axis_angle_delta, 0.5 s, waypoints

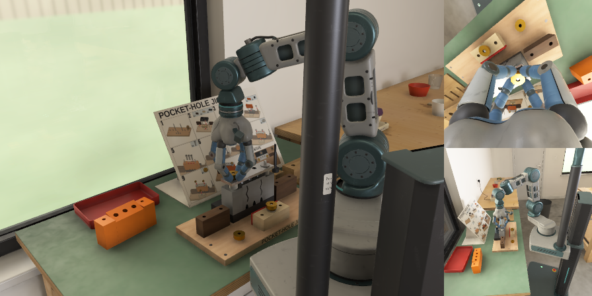R 394 138 138, -1 0 -100, 81 59 -1, 22, tips 0 -17 157, 18 0 156, 0 24 156, -23 0 158. Base. Camera -545 454 609, 89 -27 -37, -31 -95 -4

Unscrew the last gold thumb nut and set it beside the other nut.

position: 0.4 0.3 0.2; rotation: 0.00 0.00 1.00 66.9; gripper: 0.7; thumb: 0.0 1.5 -0.8; index: -2.0 0.0 -1.1; middle: 0.0 -1.9 -1.0; ring: 2.7 0.0 -1.4
base: 0.0 0.0 0.0
